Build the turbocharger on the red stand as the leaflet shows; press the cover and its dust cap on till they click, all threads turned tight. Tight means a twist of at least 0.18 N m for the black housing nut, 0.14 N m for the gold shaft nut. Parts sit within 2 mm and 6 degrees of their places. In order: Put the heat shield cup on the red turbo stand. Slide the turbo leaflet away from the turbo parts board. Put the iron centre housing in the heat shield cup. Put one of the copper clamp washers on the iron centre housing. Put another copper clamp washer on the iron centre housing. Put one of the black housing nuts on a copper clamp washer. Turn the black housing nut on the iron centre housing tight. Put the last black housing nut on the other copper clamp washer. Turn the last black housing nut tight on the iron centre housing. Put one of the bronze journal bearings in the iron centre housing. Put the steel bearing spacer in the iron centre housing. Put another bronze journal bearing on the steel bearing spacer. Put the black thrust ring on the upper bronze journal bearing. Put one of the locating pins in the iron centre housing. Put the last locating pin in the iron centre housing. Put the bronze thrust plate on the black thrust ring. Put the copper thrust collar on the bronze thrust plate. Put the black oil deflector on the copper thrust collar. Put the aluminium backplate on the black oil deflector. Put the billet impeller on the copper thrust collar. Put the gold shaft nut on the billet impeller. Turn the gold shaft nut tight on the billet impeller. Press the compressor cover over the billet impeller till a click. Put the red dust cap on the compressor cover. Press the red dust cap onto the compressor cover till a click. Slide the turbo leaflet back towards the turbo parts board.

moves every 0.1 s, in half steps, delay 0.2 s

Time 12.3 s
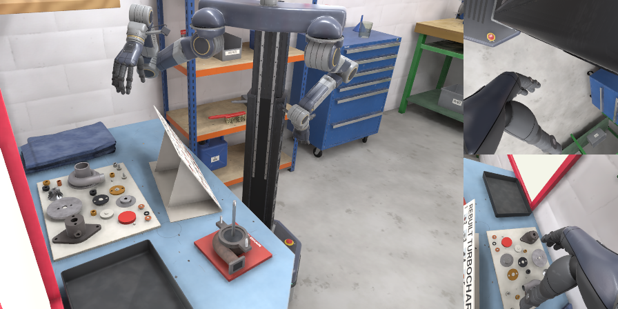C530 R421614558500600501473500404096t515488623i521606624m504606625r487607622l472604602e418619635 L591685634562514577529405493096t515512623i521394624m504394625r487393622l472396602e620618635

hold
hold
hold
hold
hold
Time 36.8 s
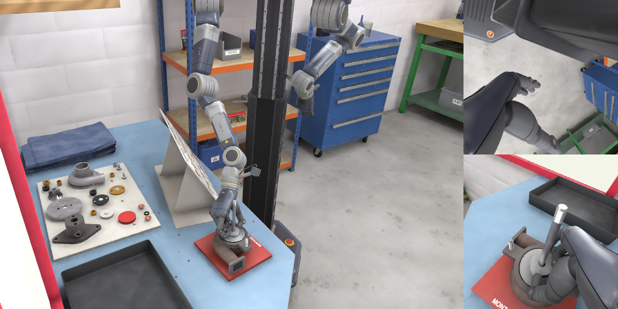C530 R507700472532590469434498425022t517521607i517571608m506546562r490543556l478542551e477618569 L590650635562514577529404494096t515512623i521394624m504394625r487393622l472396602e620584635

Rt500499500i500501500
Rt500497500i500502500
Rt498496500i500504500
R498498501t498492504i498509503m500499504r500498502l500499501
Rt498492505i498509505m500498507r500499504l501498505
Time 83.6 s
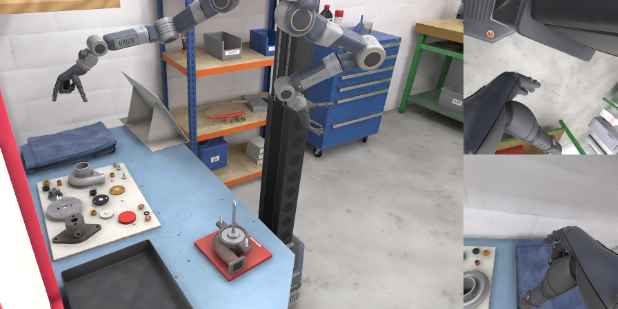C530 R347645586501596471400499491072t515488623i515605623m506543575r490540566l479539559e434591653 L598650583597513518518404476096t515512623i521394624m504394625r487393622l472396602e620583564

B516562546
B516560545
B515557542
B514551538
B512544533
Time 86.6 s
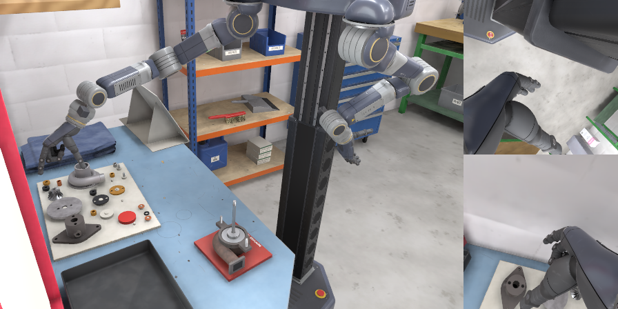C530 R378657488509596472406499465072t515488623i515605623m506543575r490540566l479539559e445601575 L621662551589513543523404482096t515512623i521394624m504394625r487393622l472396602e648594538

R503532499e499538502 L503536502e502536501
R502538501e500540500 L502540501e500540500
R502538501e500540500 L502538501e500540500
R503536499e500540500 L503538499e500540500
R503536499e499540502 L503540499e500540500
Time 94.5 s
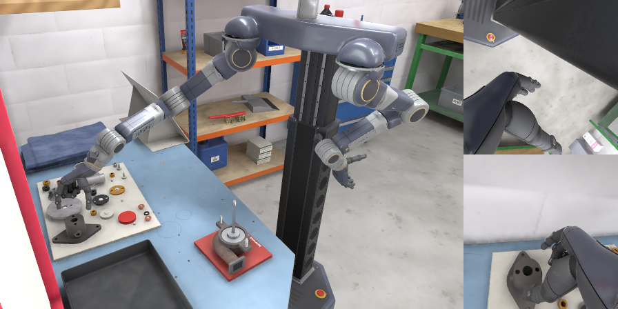C530 R381691488496591460400498505048t515503625i515590626m506543574r490540566l479539559e453637573 L622685551589513543523404482096t515512623i521394624m504394625r487393622l472396602e648618538

R504504500498506499500t500493499i500508499m500500502r500500501l500500501
Rl500500501
hold
hold
R499514495t499500500i500499500
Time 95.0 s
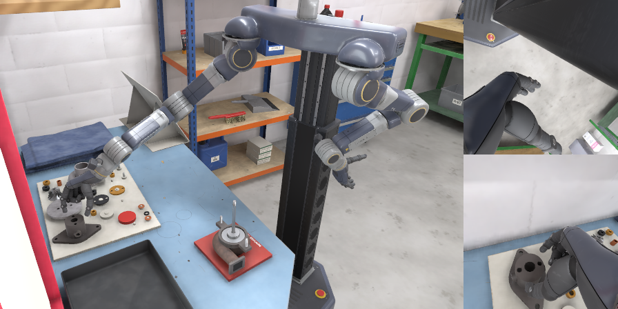C530 R382694488491590457402498517045t515506624i515589626m506543574r490541566l479539559e454639572 L622685551589513543523404482096t515512623i521394624m504394625r487393622l472396602e648618538

R496528491t500501500
R496530491t500501500
R498524492
R499518495
R498514496
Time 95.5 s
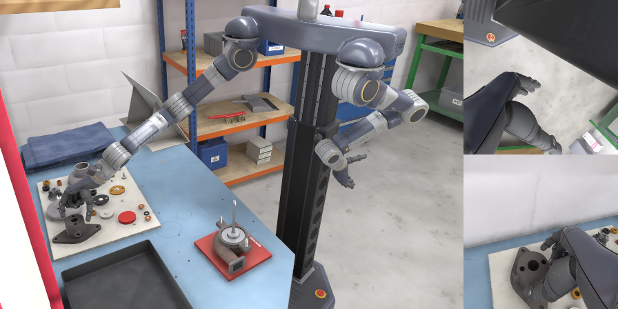C530 R381700486491590457401498517046t515505624i515589625m506543575r490541566l479539559e455639567 L622685551589513543523404482096t515512623i521394624m504394625r487393622l472396602e648618538

R500508496
R501504498
hold
hold
hold
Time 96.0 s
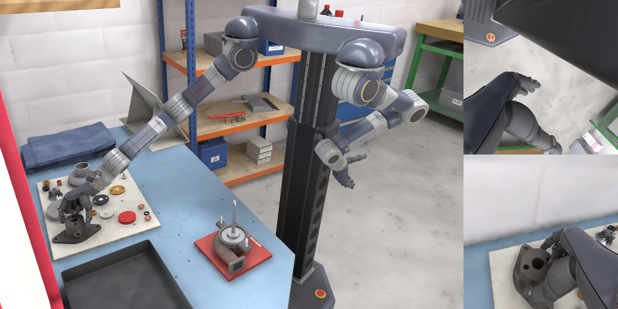C530 R380703485491590457401498517046t515505624i515589625m506543575r490541566l479539559e455638565 L622685551589513543523404482096t515512623i521394624m504394625r487393622l472396602e648618538

Rt500505500i500495500
hold
Rt500505500i500495500
Rt500504500i500495500
Rt500504500i500495500
Rt500504500i500495500
Rt500499500i500495500
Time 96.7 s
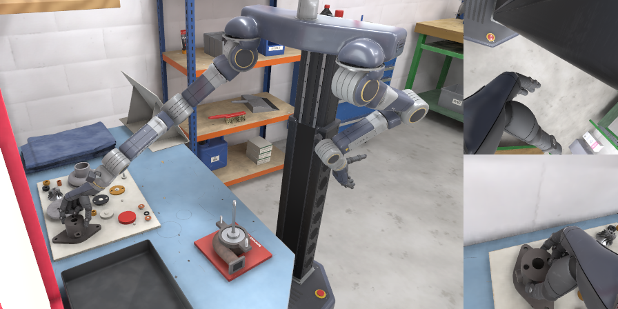C530 R380703485491590457401498517036t515511624i515580625m506543575r490541566l479539559e455638565 L622685551589513543523404482096t515512623i521394624m504394625r487393622l472396602e648618538

Rt500507500i500492500m500500499
Rt502523497i502478496m500500497r500500498l500500498
Rt503538491i504466490r500500497l501500497
Rt504541489i505463487m500500497
R502494501t503542488i505461486m500500497r500500497l501501497
R503490499m500500497r500500497
R501484498m500500497l500500498
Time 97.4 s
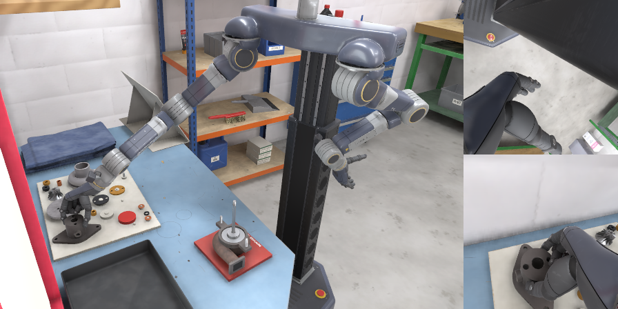C530 R380703485491590458402498517033t516513625i518577626m506544570r490540563l479539556e455639565 L622685551589513543523404482096t515512623i521394624m504394625r487393622l472396602e648618538

R502480501m500500497r500500497l500500498
R502474501
R507452500499496502500t506542487m500500497r500501497l500501498
R517420498499492502500e487488534
R533402496499482502500m500500497l500501498e484486546
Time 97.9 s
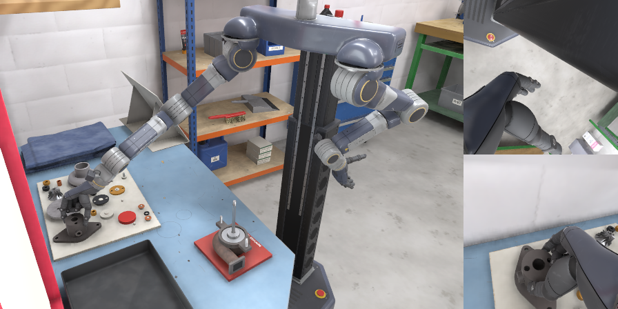C530 R380700485492590458401498516033t512513624i514577625m506544566r491541559l479540553e455639567 L621685551589513543523404482096t515512623i521394624m504394625r487393622l472396602e649618538

R550398497500470500500t506541487m500501498r499501498e491490551
R560404496500464500500e494490550
R564408493499462502500e491484543
R565412492500462500500e487478539
R563412491498462499500e484472532
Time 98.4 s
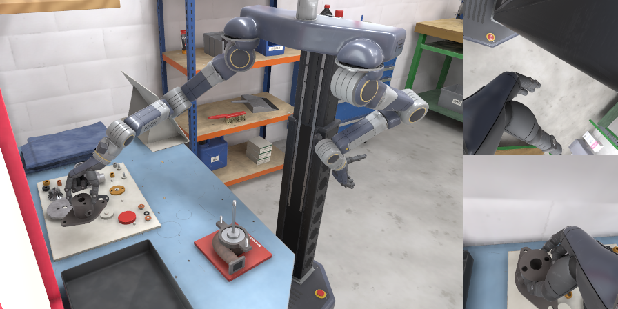C530 R393676484502590457401498490033t512513624i514577625m506545563r490542556l478541551e452636580 L621685551589513543523404482096t515512623i521394624m504394625r487393622l472396602e649618538

R565416492498460499500e484470528
R568420491498460499500e484470523
R573430490498462499500e485472517
R578442490500462500500e488478512
R585458489500462500500e493486508
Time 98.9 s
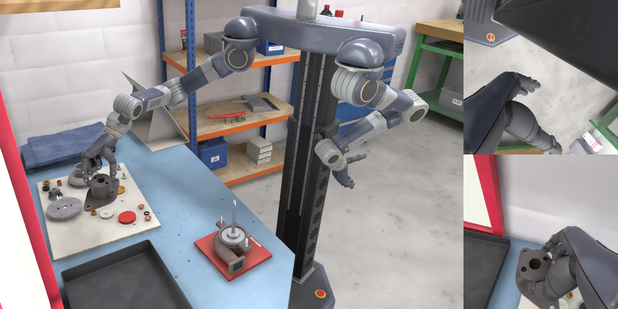C530 R411657481518590461411498455033t512513624i514577625m506545563r490542556l478541551e449629588 L621685551589513543523404482096t515512623i521394624m504394625r487393622l472396602e648618538

R590470488498464499500e497494505
R595482488498464499500e499498502
R597488489500462500500e498500499
R598490488500462500500e498500492
R598492488501462498500e495498488
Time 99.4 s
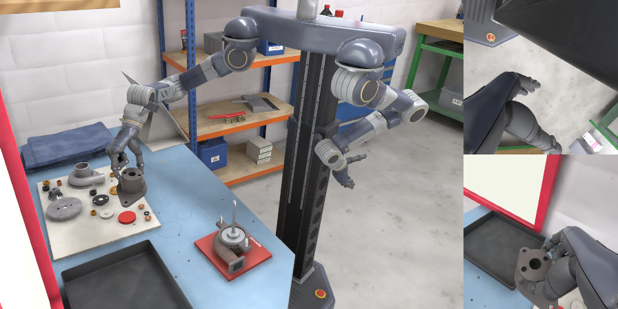C530 R436652478530590470432498426033t512513624i514577625m506545563r490542556l478541551e448628589 L621685551589513543523404482096t515512623i521394624m504394625r487393622l472396602e649619538

R598492488501462498500e496498484
R598490488498464499500e494498478
R598490488498464499500e492496474
R598492488500462500500e491496467
R598490488500464500500e493496461
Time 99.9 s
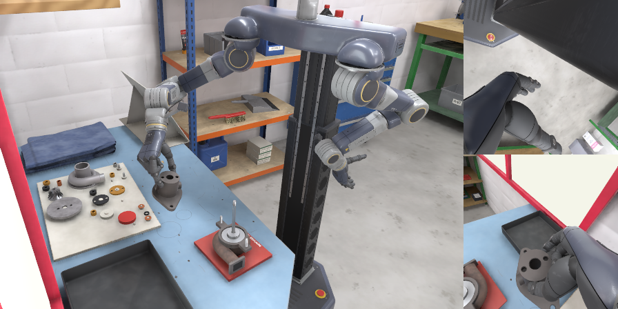C530 R464652475539590482463498407033t512513624i514577625m506545563r490542556l478541551e447628584 L621685551589513543523404482096t515512623i521394624m504394625r487393622l472396602e648619538

R598492488500464500500e491494456
R588492489500466500500e493494457
R570492492500474500500e494494462
R544490496500484500500e496496475
R519490499e497496489
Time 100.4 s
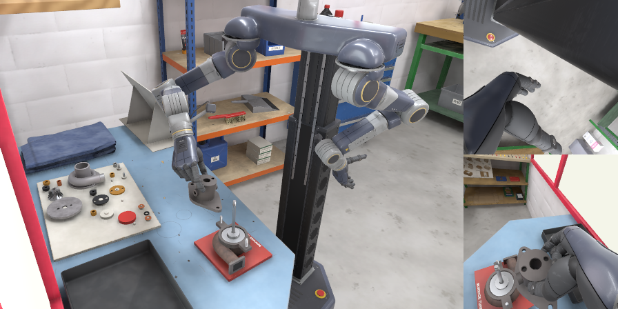C530 R488652471542590496494498400033t512513624i514577625m506545563r490542556l478541551e446627572 L622685550589513543523404482096t515512623i521394624m504394625r487393622l472396602e648618538

R503490502499498497500t507541488r500501500l500501500e498496499
Re499498502
hold
hold
R518492501501504494500
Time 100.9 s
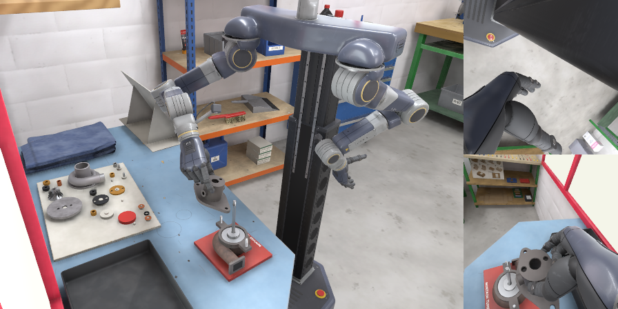C530 R490652471544590497498498400033t512513624i514577625m506545563r490543556l478542551e446627571 L621685551589513543523404482096t515512623i521394624m504394625r487393622l472396602e648618538

R536492502501508487500
R549492503501510482500
R551492504502512480500
R544494505502510485500e512516500
R535496504502508489500e507512500
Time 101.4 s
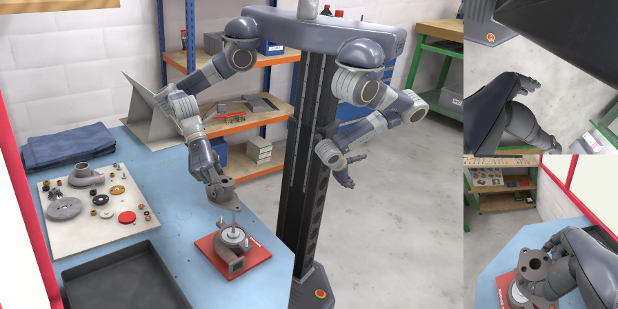C530 R500652471554584495490501401033t512513624i514577625m506545563r490543556l478542551e449632571 L622685551589514543523404482096t515512623i521394624m504394625r487393622l472396602e648618538

R519498504501504494500e506510501
R503502502t509541488e502506504
R499508502e501504505
R499516502e503506506
R501532503e511514513
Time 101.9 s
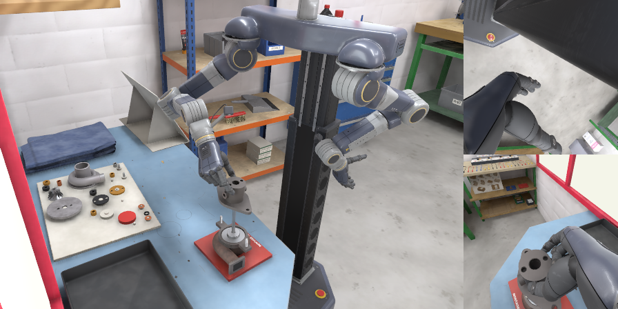C530 R505655471558581494486502401033t512513624i514577625m506545563r490543556l478542551e451635571 L622685550589513543523404482096t515512623i521394624m504394625r487393622l472396602e648619538

R501550503498500499500e518522517
R501560503e519524518
R498560503e521520515
R499558502e521518512
R499556502e517516510
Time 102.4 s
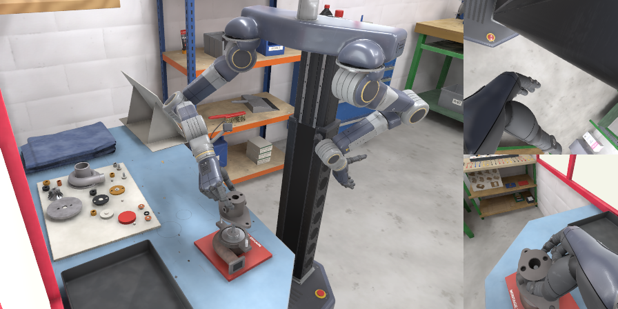C530 R505670472559581494487502401033t514513624i514577625m506545563r490543556l478542551e457641575 L622685550589513543523404482096t515512623i521394624m504394625r487393622l472396602e648619538

R501534503e509510505
R501508503e503502502
R498498503
R498502503
R499518502
